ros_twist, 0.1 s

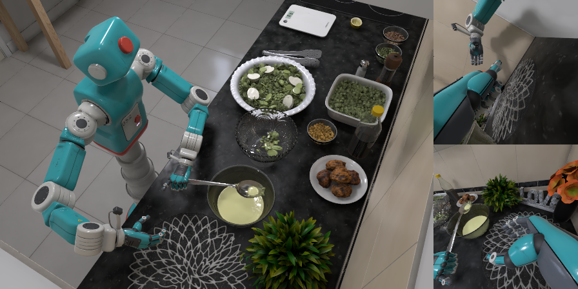R 385 -286 1100, 0 86 -50, 97 -13 -23, 41, tips 10 6 82, 14 56 82, 3 56 82, -8 56 81, -18 58 72. L 335 -138 968, 19 -51 -84, -8 84 -53, 0, tips 36 -66 51, 15 -31 37, 3 -30 35, -8 -28 32, -20 -28 31. Camera 719 -502 1936, -31 49 -82, 88 48 -4

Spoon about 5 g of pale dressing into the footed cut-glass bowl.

right_twist: {linear: {x: 0.000, y: 0.000, z: 0.000}, angular: {x: 0.00, y: 0.00, z: 0.00}}
right_gripper: {position: 0.041}
right_thumb: {thumb_x: 0.000, thumb_y: 0.000, thumb_z: 0.000}
right_index: {index_x: 0.000, index_y: 0.000, index_z: 0.000}
right_middle: {middle_x: 0.000, middle_y: 0.000, middle_z: 0.000}
right_ring: {ring_x: 0.000, ring_y: 0.000, ring_z: 0.000}
right_little: {little_x: 0.000, little_y: 0.000, little_z: 0.000}
left_twist: {linear: {x: 0.000, y: 0.000, z: 0.000}, angular: {x: 0.00, y: 0.00, z: 0.00}}
left_gripper: {position: 0.000}
left_thumb: {thumb_x: 0.000, thumb_y: 0.000, thumb_z: 0.000}
left_index: {index_x: 0.000, index_y: 0.000, index_z: 0.000}
left_middle: {middle_x: 0.000, middle_y: 0.000, middle_z: 0.000}
left_ring: {ring_x: 0.000, ring_y: 0.000, ring_z: 0.000}
left_little: {little_x: 0.000, little_y: 0.000, little_z: 0.000}
